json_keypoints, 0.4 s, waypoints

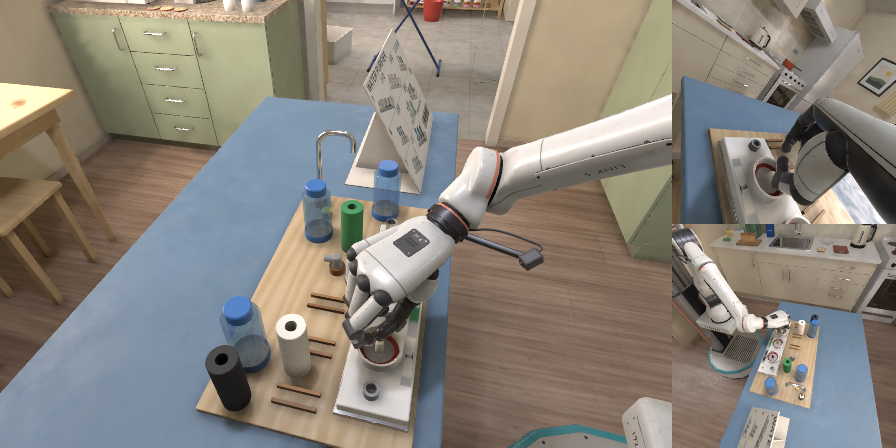R 596 -35 81, 25 29 -92, 60 71 38, 0, tips 24 52 155, 26 81 156, 9 64 89, -15 60 80, -31 59 72. Base. Camera 543 294 606, 22 -72 -66, -96 -28 -2
{"arm": {"points": [565.8, -69.1, 192.0, 589.8, -41.8, 77.2, 601.8, -27.6, 84.8], "thumb": [23.9, 51.6, 154.7], "index": [25.9, 81.0, 156.3], "middle": [9.1, 64.0, 89.5], "ring": [-14.5, 60.1, 79.7], "little": [-31.1, 59.4, 72.1]}, "base": [0.0, 0.0, 0.000]}

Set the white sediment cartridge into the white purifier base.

{"arm": {"points": [565.4, -68.3, 213.7, 588.3, -42.3, 98.2, 602.5, -25.5, 107.2], "thumb": [23.9, 49.6, 154.7], "index": [25.0, 84.6, 156.5], "middle": [9.1, 63.4, 97.9], "ring": [-14.4, 57.0, 91.4], "little": [-30.0, 55.8, 80.7]}, "base": [0.0, 0.8, 0.000]}
